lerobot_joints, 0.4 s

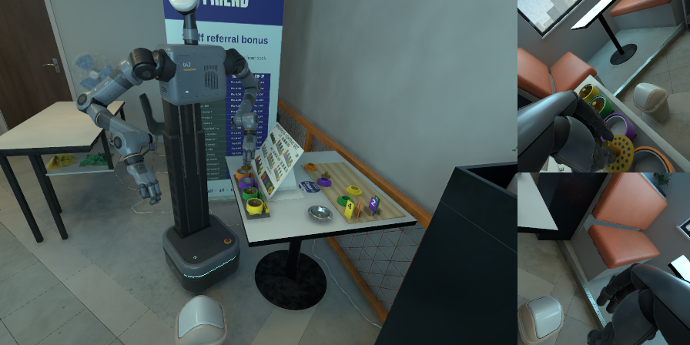R joints -37 47 -2 129 26 -47 18, 374 -369 914, -1 -2 -100, 100 9 -1, 34, tips 17 22 123, 26 72 125, 6 72 124, -13 40 67. L joints -33 55 -40 136 0 -39 22, 276 154 877, 0 0 -100, -80 60 0, 5, tips 16 -35 124, 24 -58 125, 6 -54 124, -14 -43 56. Torso joints 790. Base. Camera 1244 -603 1484, -66 58 -48, 64 77 5
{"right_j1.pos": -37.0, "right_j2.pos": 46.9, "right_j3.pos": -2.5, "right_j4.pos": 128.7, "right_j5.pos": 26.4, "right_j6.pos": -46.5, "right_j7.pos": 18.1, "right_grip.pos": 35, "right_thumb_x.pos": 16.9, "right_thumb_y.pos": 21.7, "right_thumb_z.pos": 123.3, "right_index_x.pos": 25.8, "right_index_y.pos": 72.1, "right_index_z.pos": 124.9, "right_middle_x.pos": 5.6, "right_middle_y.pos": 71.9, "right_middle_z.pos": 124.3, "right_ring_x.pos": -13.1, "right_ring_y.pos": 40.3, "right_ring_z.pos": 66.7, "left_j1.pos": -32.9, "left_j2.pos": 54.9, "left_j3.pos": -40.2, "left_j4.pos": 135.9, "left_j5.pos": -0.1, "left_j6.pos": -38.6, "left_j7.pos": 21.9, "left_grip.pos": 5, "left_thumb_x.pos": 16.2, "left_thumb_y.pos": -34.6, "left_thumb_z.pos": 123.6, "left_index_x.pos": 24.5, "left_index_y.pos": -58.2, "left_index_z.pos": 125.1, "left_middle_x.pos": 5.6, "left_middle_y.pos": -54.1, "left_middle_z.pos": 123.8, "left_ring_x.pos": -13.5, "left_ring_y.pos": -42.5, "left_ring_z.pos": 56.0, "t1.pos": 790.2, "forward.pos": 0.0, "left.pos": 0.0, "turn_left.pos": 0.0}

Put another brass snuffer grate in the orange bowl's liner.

{"right_j1.pos": -36.9, "right_j2.pos": 46.9, "right_j3.pos": -2.5, "right_j4.pos": 128.7, "right_j5.pos": 26.3, "right_j6.pos": -46.5, "right_j7.pos": 18.1, "right_grip.pos": 36, "right_thumb_x.pos": 17.1, "right_thumb_y.pos": 21.5, "right_thumb_z.pos": 123.5, "right_index_x.pos": 25.9, "right_index_y.pos": 72.6, "right_index_z.pos": 124.8, "right_middle_x.pos": 5.6, "right_middle_y.pos": 72.0, "right_middle_z.pos": 124.3, "right_ring_x.pos": -13.3, "right_ring_y.pos": 40.3, "right_ring_z.pos": 66.8, "left_j1.pos": -39.4, "left_j2.pos": 52.8, "left_j3.pos": -40.7, "left_j4.pos": 131.5, "left_j5.pos": -6.4, "left_j6.pos": -31.7, "left_j7.pos": 21.0, "left_grip.pos": 0, "left_thumb_x.pos": 18.3, "left_thumb_y.pos": -43.1, "left_thumb_z.pos": 121.4, "left_index_x.pos": 23.5, "left_index_y.pos": -50.2, "left_index_z.pos": 122.3, "left_middle_x.pos": 5.6, "left_middle_y.pos": -54.2, "left_middle_z.pos": 123.9, "left_ring_x.pos": -13.4, "left_ring_y.pos": -42.6, "left_ring_z.pos": 56.0, "t1.pos": 790.2, "forward.pos": -0.2, "left.pos": 0.0, "turn_left.pos": 0.0}
